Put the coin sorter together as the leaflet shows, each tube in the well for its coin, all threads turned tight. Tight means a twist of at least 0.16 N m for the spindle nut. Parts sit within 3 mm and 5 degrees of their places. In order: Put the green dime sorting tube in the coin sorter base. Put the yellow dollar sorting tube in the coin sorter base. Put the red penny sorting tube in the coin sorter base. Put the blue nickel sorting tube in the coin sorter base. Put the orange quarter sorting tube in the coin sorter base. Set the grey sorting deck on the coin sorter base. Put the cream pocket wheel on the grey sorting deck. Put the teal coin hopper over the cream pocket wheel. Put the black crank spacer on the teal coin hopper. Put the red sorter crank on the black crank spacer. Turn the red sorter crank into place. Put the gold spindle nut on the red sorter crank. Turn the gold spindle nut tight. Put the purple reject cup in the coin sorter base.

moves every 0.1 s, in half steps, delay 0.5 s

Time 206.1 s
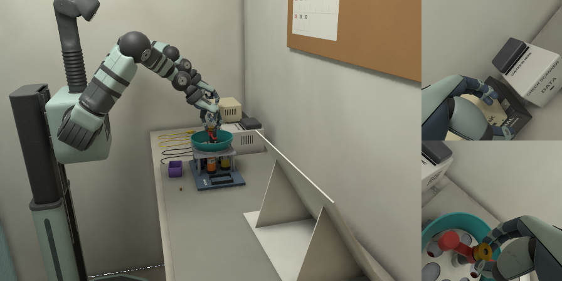C521 R496612573499600500600501510021t510522604i520556605m505555605r492536547e446531515 L493610646500600500402500483045t512490605i520432605m506432605r491466555e407543666

R498500502500402500500
R498502502500400500500
R498502500500400500500t500501500
R498504500500402500500
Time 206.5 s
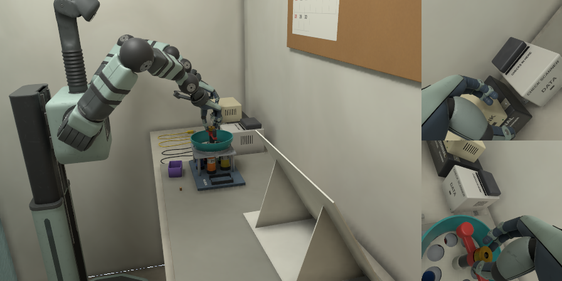C521 R496611574499600500567501575027t512519604i520559605m505557605r492536547e451537496 L493610646500600500402500483045t512490605i520432605m506432605r491466555e407543666

R498504502500402500500
R496504501500402500500
R494502499500402500500
R494502499500422500500r500500501
